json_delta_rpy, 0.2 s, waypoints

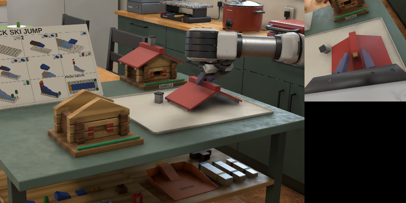R 757 -131 92, 68 -22 -70, -31 -95 0, 40. Base. Camera -302 1371 545, 63 -72 -28, -75 -66 2

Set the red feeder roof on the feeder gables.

{"arm": {"position": {"x": -0.2, "y": 0.2, "z": -4.9}}}
